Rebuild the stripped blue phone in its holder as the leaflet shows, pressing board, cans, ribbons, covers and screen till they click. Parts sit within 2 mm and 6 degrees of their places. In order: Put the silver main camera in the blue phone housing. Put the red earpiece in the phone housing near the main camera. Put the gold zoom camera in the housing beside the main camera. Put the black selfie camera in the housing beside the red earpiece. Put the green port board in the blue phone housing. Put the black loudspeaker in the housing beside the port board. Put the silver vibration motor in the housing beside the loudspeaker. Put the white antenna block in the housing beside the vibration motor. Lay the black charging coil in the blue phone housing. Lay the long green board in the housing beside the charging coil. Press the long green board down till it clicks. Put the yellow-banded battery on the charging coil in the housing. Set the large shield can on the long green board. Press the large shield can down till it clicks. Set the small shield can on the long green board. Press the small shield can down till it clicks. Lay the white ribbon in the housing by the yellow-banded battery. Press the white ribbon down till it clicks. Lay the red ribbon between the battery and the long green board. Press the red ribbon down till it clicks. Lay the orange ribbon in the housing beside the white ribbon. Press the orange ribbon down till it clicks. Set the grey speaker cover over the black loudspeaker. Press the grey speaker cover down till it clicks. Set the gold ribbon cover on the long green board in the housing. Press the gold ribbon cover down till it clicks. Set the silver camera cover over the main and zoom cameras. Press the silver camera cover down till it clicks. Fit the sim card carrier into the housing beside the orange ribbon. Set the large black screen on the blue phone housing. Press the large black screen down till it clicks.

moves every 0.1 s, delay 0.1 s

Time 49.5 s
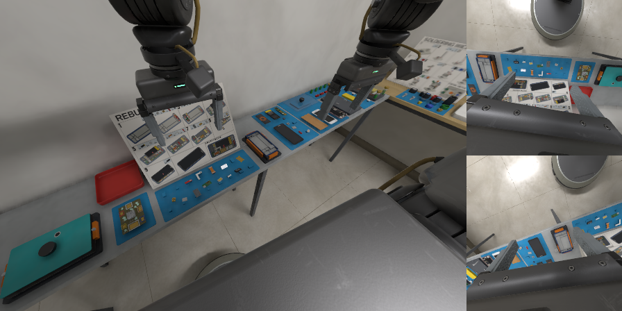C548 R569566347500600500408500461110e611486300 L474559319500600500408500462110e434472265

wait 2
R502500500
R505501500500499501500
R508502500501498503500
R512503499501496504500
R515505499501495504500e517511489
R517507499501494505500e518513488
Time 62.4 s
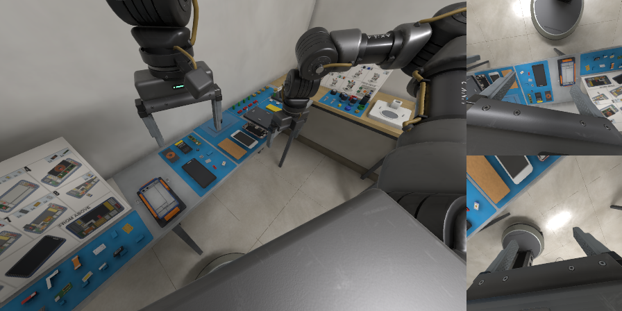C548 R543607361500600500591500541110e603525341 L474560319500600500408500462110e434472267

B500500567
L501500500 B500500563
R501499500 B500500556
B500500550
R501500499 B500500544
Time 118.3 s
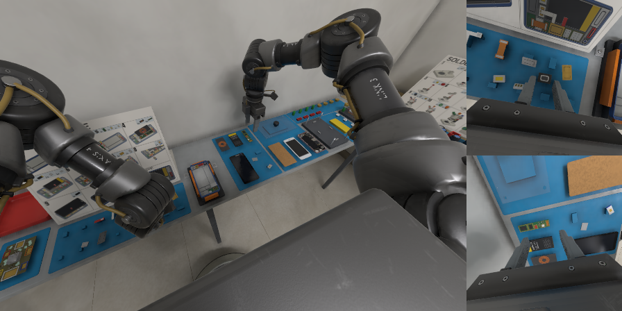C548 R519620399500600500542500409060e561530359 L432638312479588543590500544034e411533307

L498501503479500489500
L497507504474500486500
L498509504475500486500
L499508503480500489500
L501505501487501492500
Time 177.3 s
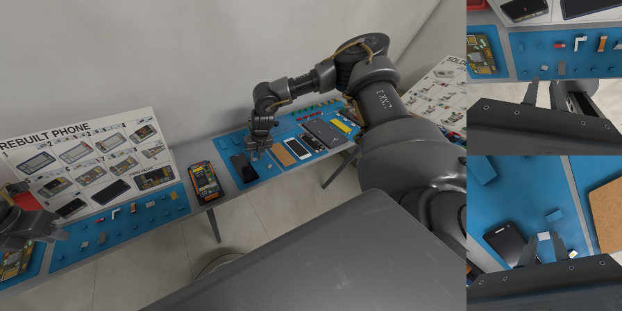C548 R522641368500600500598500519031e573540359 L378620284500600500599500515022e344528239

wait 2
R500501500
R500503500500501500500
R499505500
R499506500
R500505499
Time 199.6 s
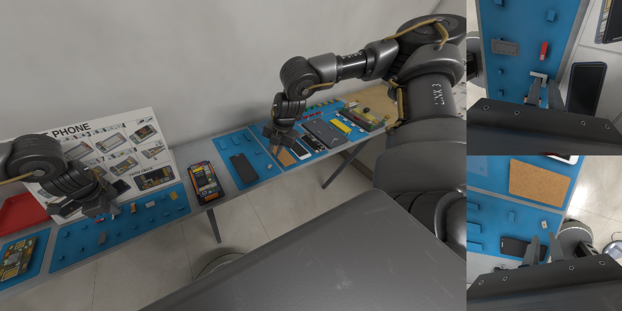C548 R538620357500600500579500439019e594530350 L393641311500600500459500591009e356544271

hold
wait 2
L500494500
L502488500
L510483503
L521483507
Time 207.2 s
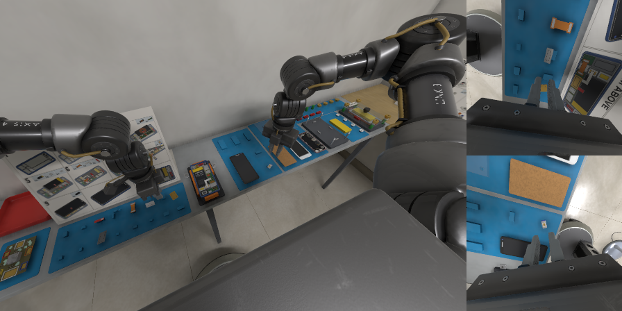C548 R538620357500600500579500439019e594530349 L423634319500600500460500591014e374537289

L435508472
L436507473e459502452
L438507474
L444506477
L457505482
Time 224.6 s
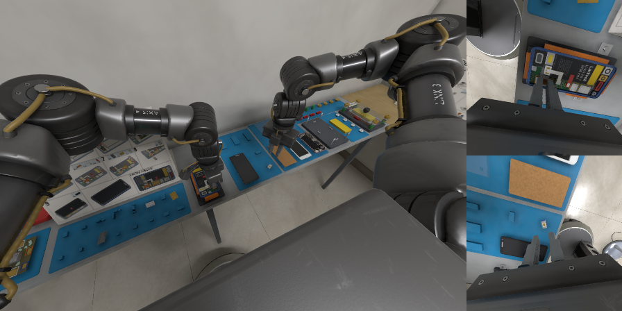C548 R538620357500600500579500439019e594530349 L477635332500600500459500591000e426541311

L500505499
L500507500
L500506500
L500508500
L500509500
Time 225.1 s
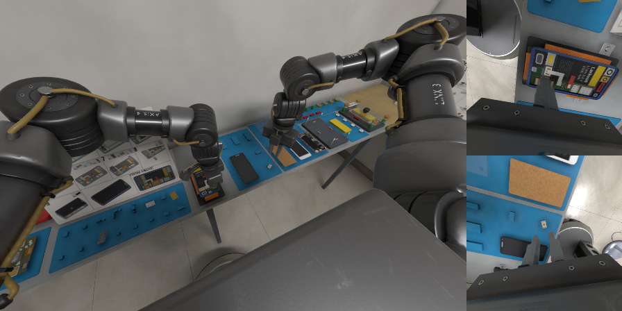C548 R538620357500600500579500439019e594530350 L477636333500600500459500591000e426542311

L500510500
L500511500
hold
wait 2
L500504500
L499498500500501500500
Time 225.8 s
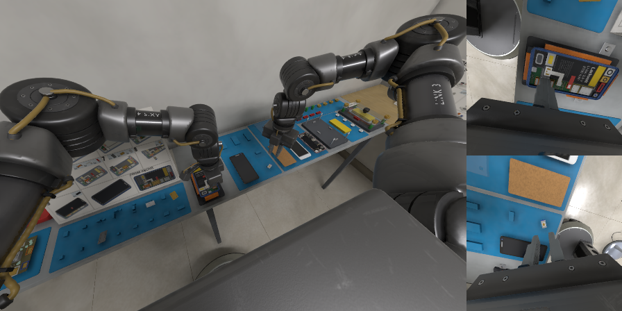C548 R538620357500600500579500439019e594530350 L477637333500600500459500591000e426543312

L496490498499503500500
L489483494499506500527
L475485487498512499500
L460493480497520498500e457486490
L446500474496526497500
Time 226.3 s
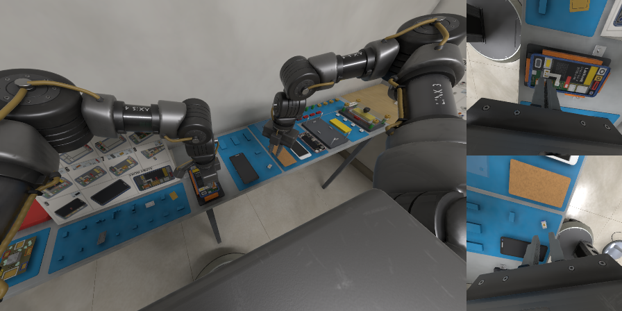C548 R537620357500600500579500439019e593530350 L473632330500600499466501594010e420538310

L440502471496530496500
L437504469495531496500
L436506468495532495500
L437508468496532495500e445498470
L436509468496532494500e447498466
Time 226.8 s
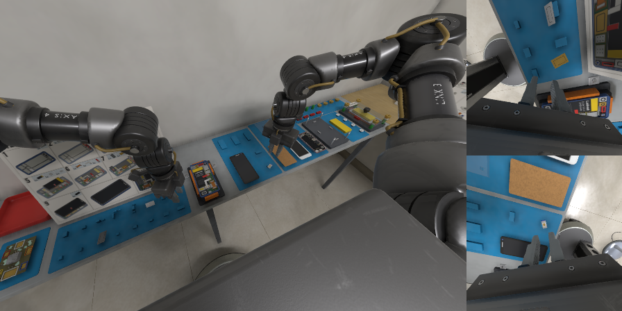C548 R538620357500600500579500439019e594530349 L441633315505599490520509598027e386535298

L436509468496532494500
L436508468497532493500
L436508468497532492500
L437508469497531492500
L440508470498530492500e463509457
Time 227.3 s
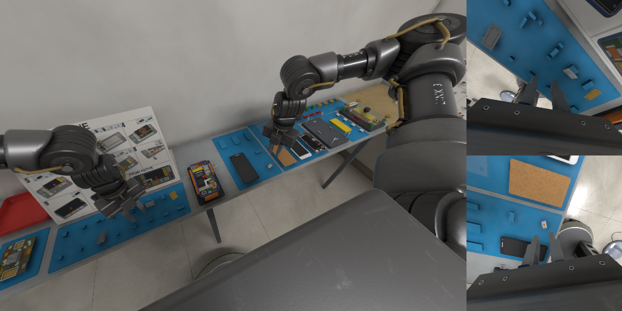C548 R538620357500600500579500439019e594530349 L410637301509598481568508573027e363536278

L445507473498528492500
L459506479499521494500
L473504487499514496500
L488502494
hold
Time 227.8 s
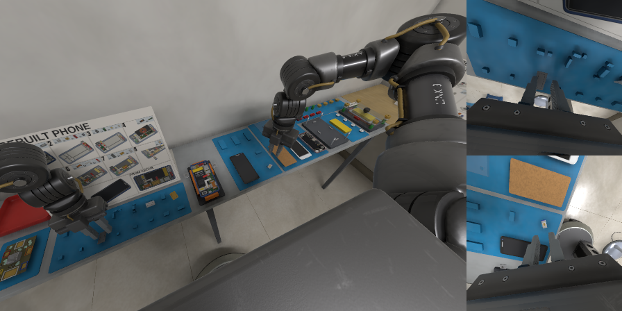C548 R538620357500600500579500439019e594530350 L389640291511596475590501544027e353539266

hold
hold
hold
L501501500
L501502499501501501500e499506499
L501504499e497510498
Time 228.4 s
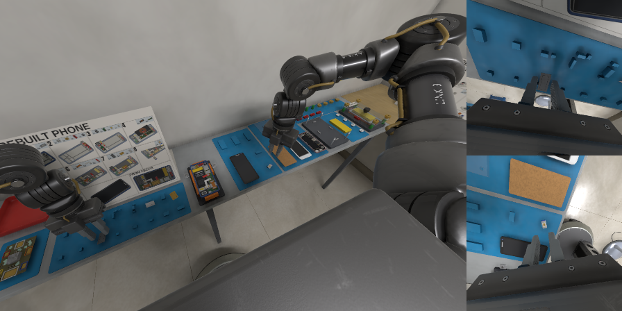C548 R538620357500600500579500439019e594530349 L389640290511596475590501544027e353539266

L500505498e497510498
L500504499e498507499
L500504499
hold
hold
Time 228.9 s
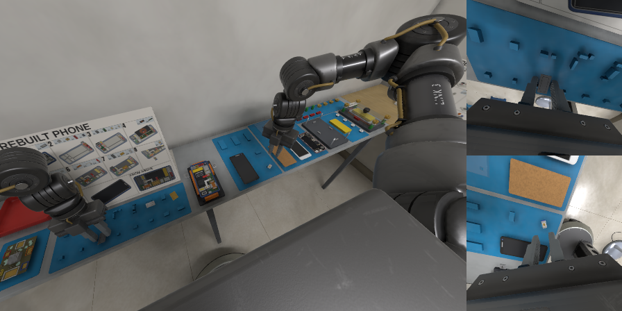C548 R538621357500600500579500439019e594530350 L389643290510596475590502543027e352543265

L500500499500500500492
hold
hold
hold
L501500500500500500497
hold
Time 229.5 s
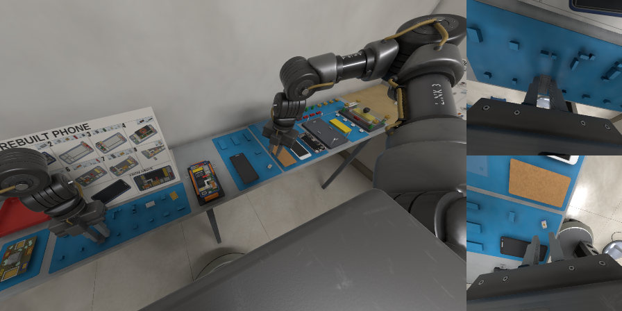C548 R538620357500600500579500439019e594530350 L389643290510596475590502543020e352543265

hold
L500500500
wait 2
L499494501
L500489502500499500500
L504481504500497501500
L512479506500494502500
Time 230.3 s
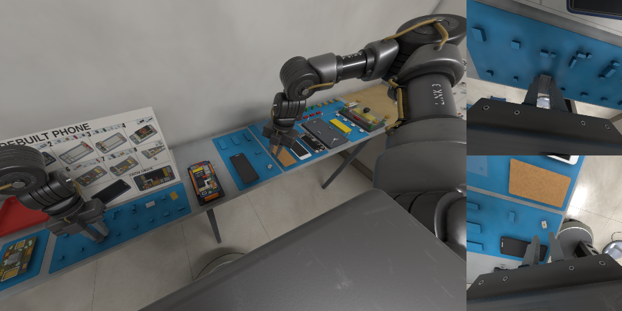C548 R538620357500600500579500439019e594530350 L389640290510596475590502544020e352542264

L525482511501487504500
L537490516501480506500
L549497522502474507500
L555500525502471508500e530501541
L559500526503469508500e538501545
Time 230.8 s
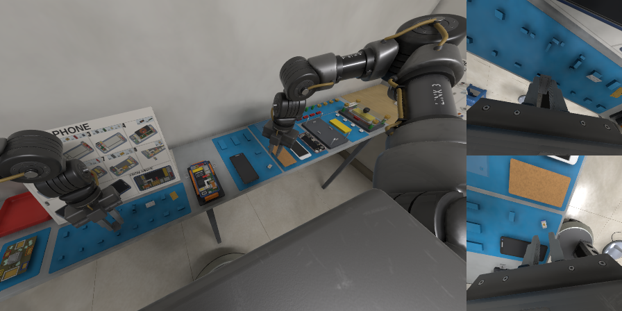C548 R538620357500600500579500439019e594530350 L408634298508598481569508572020e361539277

L559500525503468508500e541501544
L560499526503467507500
L559500526503467506500
L558500526504468505500
L558501525504468505500
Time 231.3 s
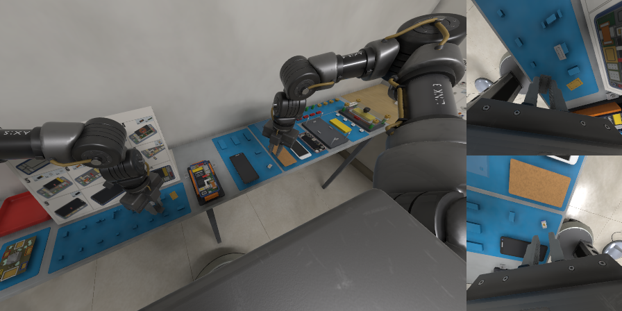C548 R538620357500600500579500439019e594530349 L434634309504599488526510596020e378540293

L558500525505468505500e554502530
L559500525505467504500e561497527
L555499524505469503500e558491521
L548499521504473502500e550493515
L534500515503481501500
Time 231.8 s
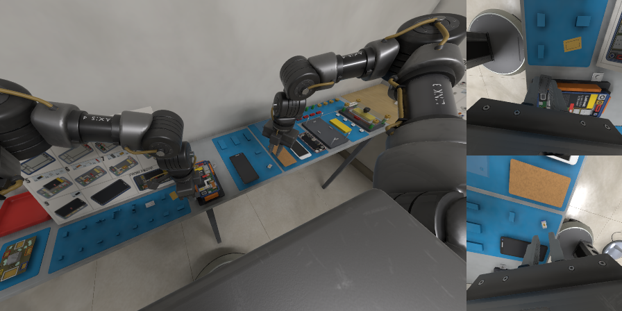C548 R537620357500600500579500439019e593530349 L464634322500600498470502595020e410539308

L522500510502488501500
L510500505502494500500
hold
hold
L499500500500500500500
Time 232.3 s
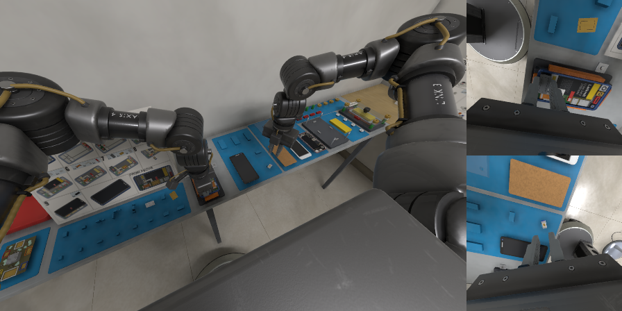C548 R538620357500600500579500439019e594530349 L470634324500600500459500591020e417540310

hold
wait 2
L500500499500499500500
L499501499499498501500
L499502500
L500503500
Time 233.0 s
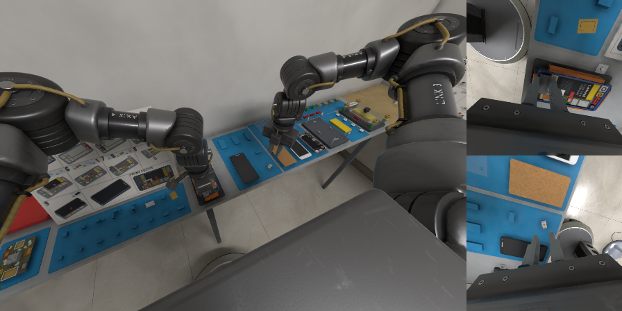C548 R538620357500600500579500439019e594530349 L470634324499600499458500591020e417540310

hold
L500501500
hold
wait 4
L500500499500500500505
hold
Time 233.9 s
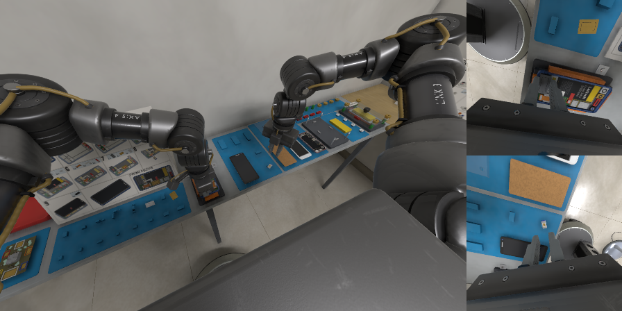C548 R538620357500600500579500439019e594530349 L470635324499600499458500591020e417541310

hold
L500500500
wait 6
L502500501501500499475
L503499502
hold
L501500501
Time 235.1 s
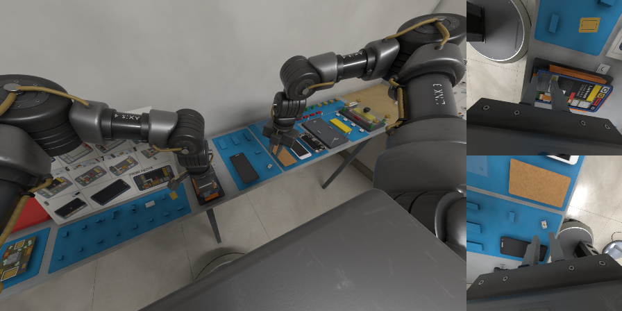C548 R538620357500600500579500439019e594530349 L471635325500600500458500591025e418541310

L500502500
L500505500
L500506500
L500507500
L500509500
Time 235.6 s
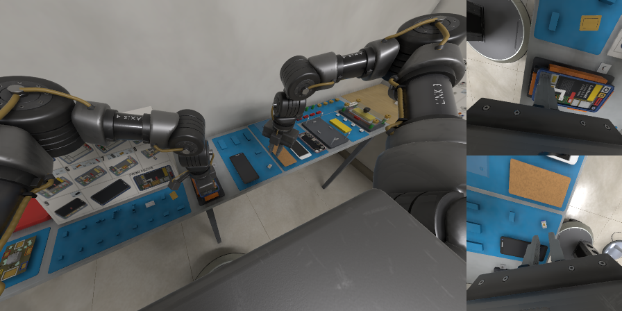C548 R538620357500600500579500439019e594530350 L471636325500600500458500591000e418541310

L500510500
L500511500
L500511500
L500511500
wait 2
L500506500
L500500500
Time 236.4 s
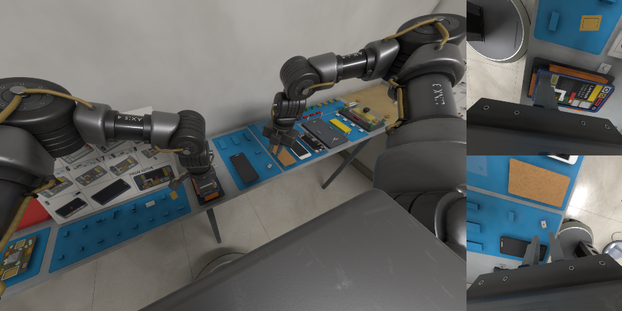C548 R538620357500600500579500439019e594530350 L471636325500600501458499591000e418542311

L498492500500501499500
L496484500500505500527
L489484499500513500500
L482492499500521500500
L474501500500530500500
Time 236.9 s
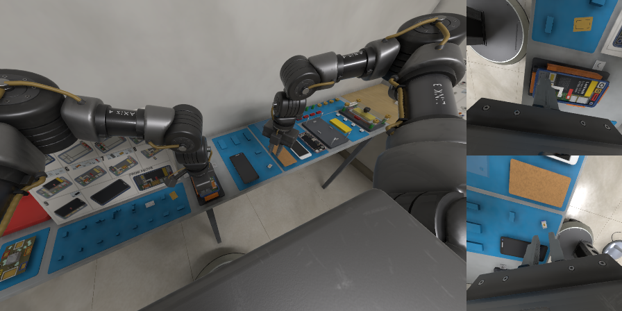C548 R538620357500600500579500439019e594530349 L469632325500600500465500594006e416538309

L468506500500536500500e476491492
L465509500500540500500
L465512499500541500500
L466514499500541500500
L466515499500541500500
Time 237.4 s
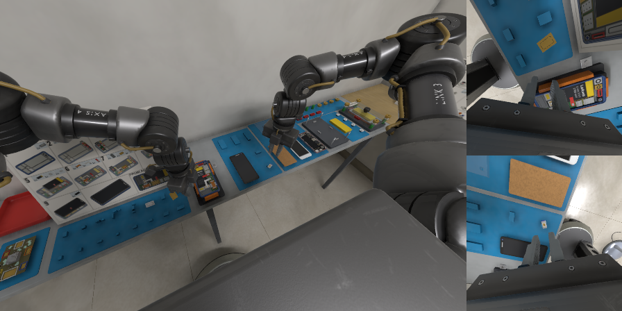C548 R538620357500600500579500439019e594530349 L453635325500600500529500596027e402536305

L468515499500538500500
L472513499500534500500
L479509500500525500500
L486505500500516500500e495498497
L494503500500508500500
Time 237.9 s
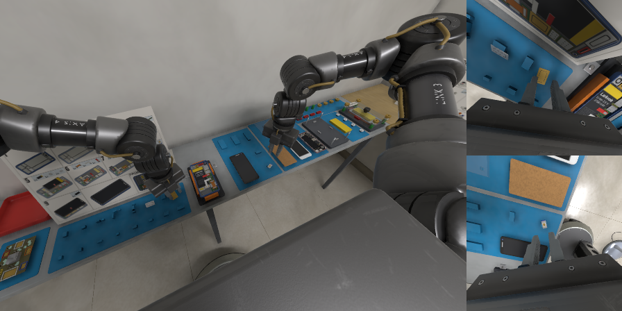C548 R538620357500600500579500439019e594530349 L440641325501600500573500568027e394537302

hold
hold
hold
hold
L500501500501500500500
L500502500502500499500
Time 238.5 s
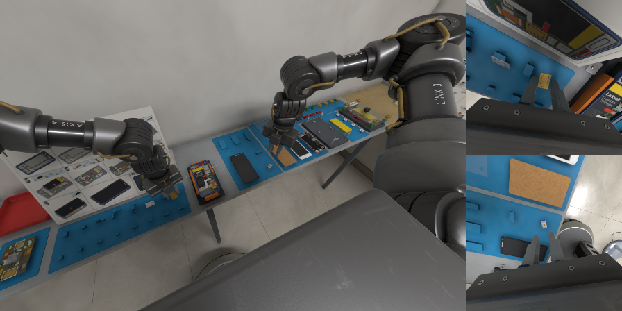C548 R538620357500600500579500439019e594530349 L439642325501600500578499563027e394536302

L500503499
L500503499
L500503500
hold
L500501500
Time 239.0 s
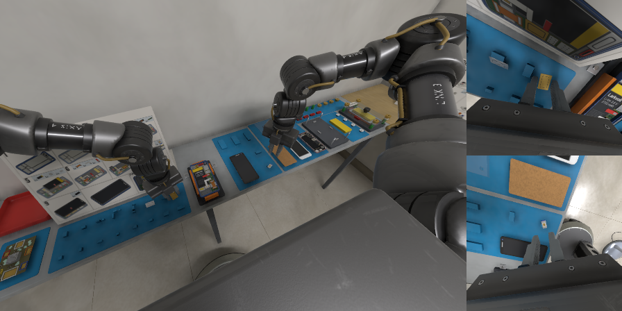C548 R538620357500600500579500439019e594530349 L439643325501600501578498563027e393538302

L500501500500500500495
L503501502500503500500
L506501504500507500500
L511501508500511500500
L513501509500514500500
L516501509500515500500
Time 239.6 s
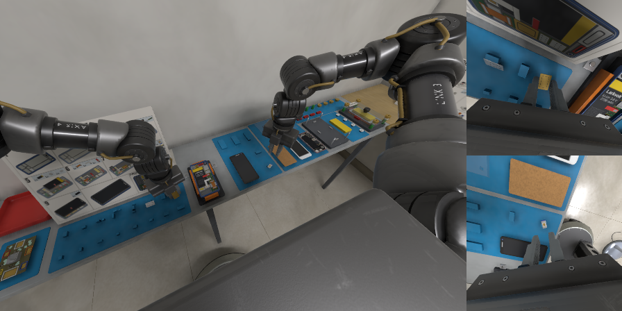C548 R538620357500600500579500439019e594530349 L441643327501600501584498555022e397538303

L516501508500513499500
L514501507500509499500
L510501505
L506501503
L502500501500500500505
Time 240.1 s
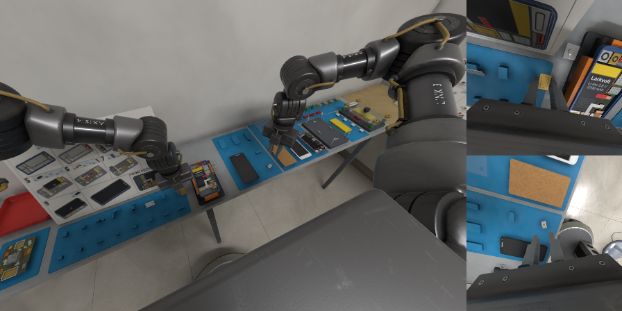C548 R538620357500600500579500439019e594530349 L448643330502600501591498541022e402538306

L500498500500500501500
L500495500500499502518
L501492500499495502500
L501490500499489501500
L501492500500479500500
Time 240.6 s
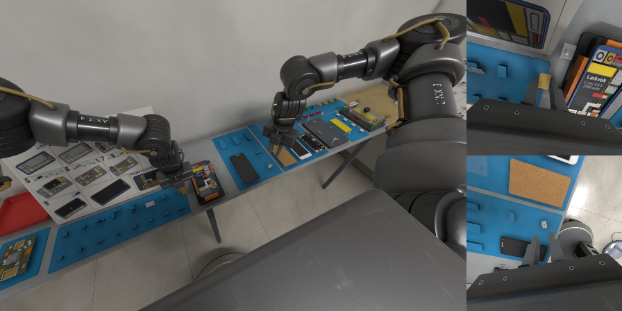C548 R538620357500600500579500439019e594530349 L448641330500600500590500545022e404536306

L502496501500469500500e498503500
L503499501500461500500e499506501
L504500501500458500500
L503500501500456500500
L503500501500455500500
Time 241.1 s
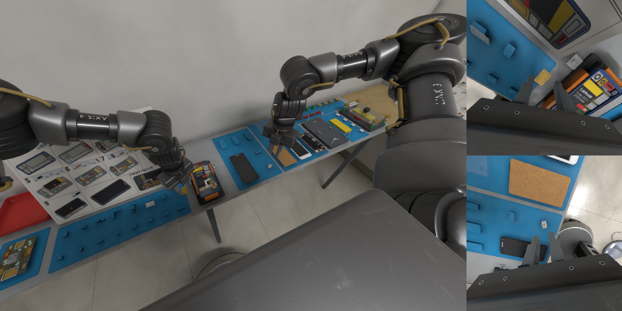C548 R538620357500600500579500439019e594530349 L449640331500600500551500586040e403539306

L502501501500456500500e499509501
L502502502500456500500
L503504502500458500500
L503505501500462500500
L502504501500472500500
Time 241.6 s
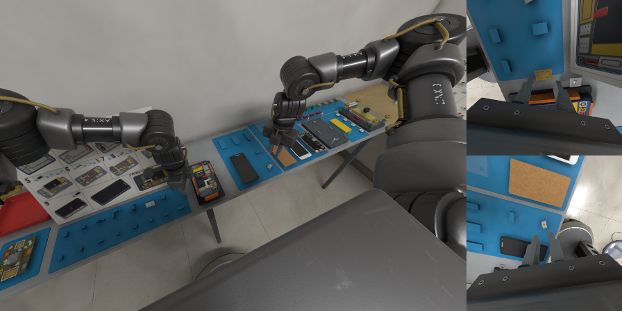C548 R538620357500600500579500439019e594530349 L451641332500600500481500598040e402545306

L501503500500482500500
L501501500500491500500
hold
L500500500
hold
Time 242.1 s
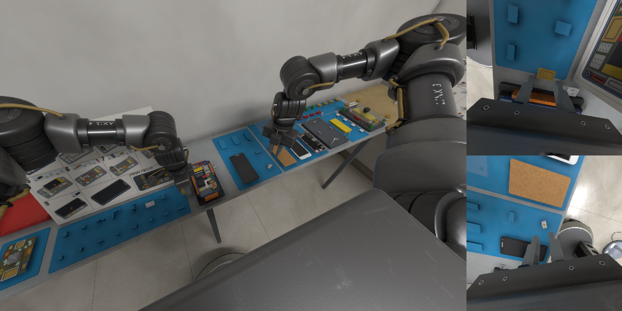C548 R538620357500600500579500439019e594530349 L451642332500600500459500591040e402547307

hold
L499501500
L499502500501500500500
L500504500
L500505499
L500504500
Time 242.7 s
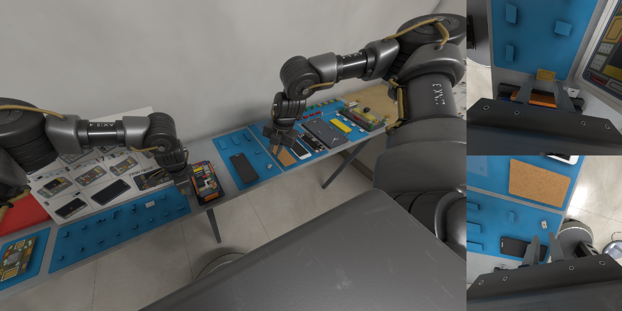C548 R538620357500600500579500439019e594530349 L451643332500600500459500591040e402548307

L500502500
hold
L500501500500500500492
hold
hold
L500501500500500500497
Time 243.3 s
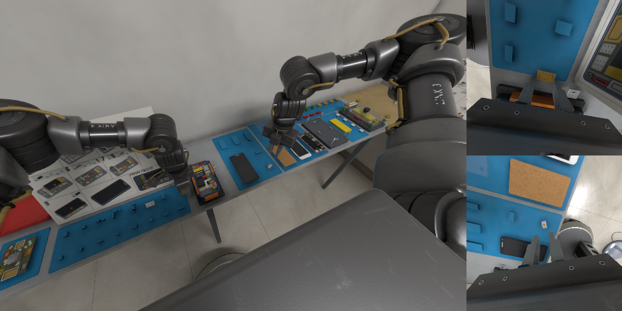C548 R538620357500600500579500439019e594530349 L451644332500600500459500591034e402548307

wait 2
L501495500
L503488501
L510478505e508480501
L519473508e519479504
L532477514e533484508
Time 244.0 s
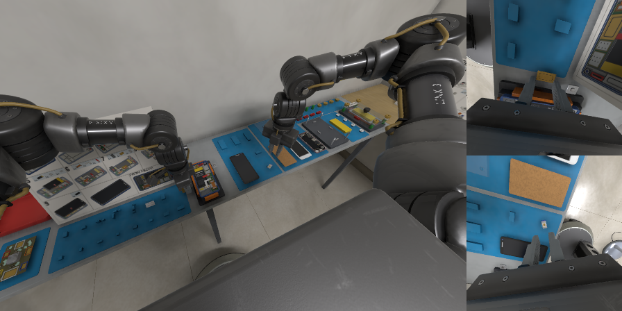C548 R538620357500600500579500439019e594530349 L454638333500600501459499591033e406542307

L541487519
L545498521
L543503519
L531504514
L520503509
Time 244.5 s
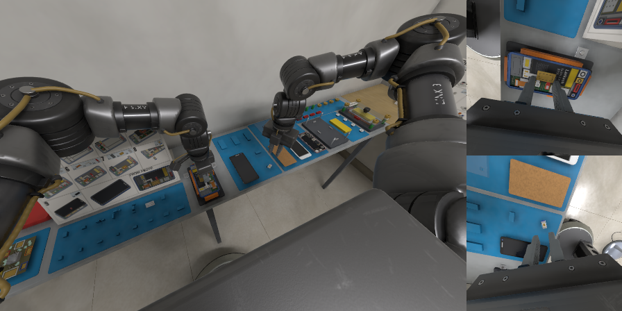C549 R538620357500600500579500439019e593530349 L473634341500600500459500591033e426543311

L509501504
hold
hold
hold
hold
hold
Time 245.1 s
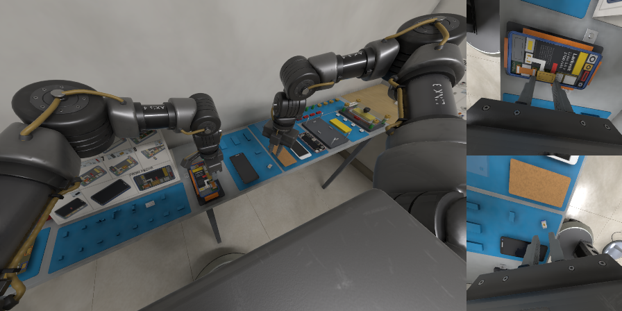C548 R538620357500600500579500439019e594530349 L476635343500600500459500591033e429544311

L499500500
hold
L499500500
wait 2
L499501501505500487500
L498501501510500477500
L496501500509500479500
L498500499505500490500
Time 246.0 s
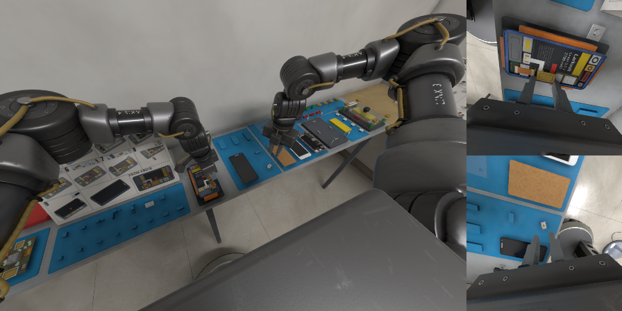C549 R537620357500600500579500439019e593530349 L476635343518598508459500591033e416546310

hold
hold
hold
hold
hold
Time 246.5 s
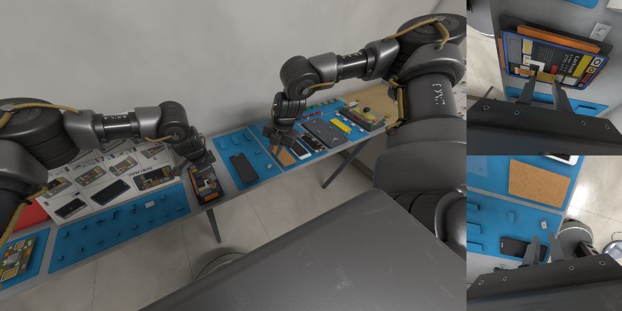C548 R538620357500600500579500439019e594530349 L476635343522597510459500591033e409549309

hold
hold
hold
hold
L499500499501500498500e494498498
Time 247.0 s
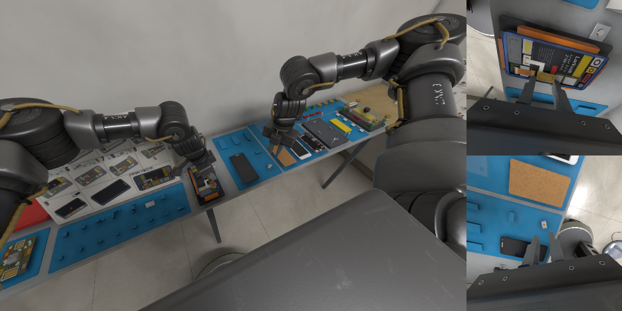C548 R538620357500600500579500439019e594530349 L476635343522597510459500591033e409549309

L499500499501500497500
hold
L499499500500500499505
hold
hold
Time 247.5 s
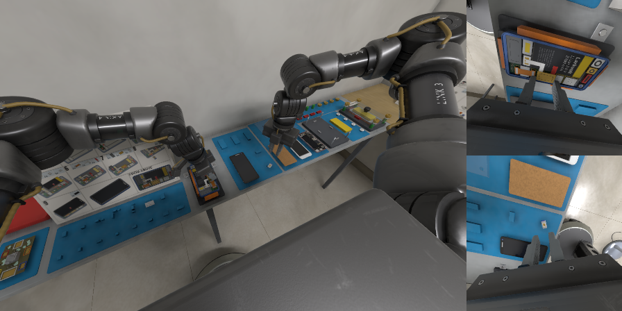C548 R538619357500600500579500439019e594529349 L476634343526596511459501591037e407548308

hold
hold
hold
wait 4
L495500497494500514462
L491500495488500526500
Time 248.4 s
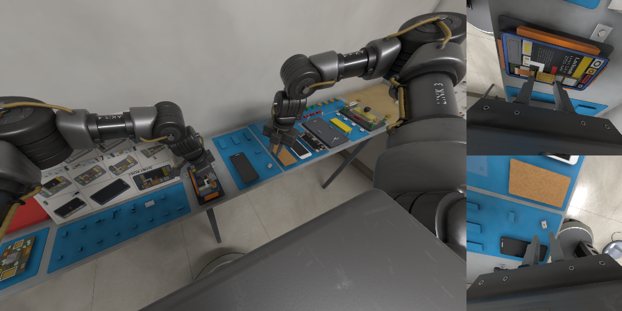C548 R538619357500600500579500439019e594529349 L475635343521597509459501591037e410547309

L495498496490500523500
hold
L497502499
L497505499
L499506499
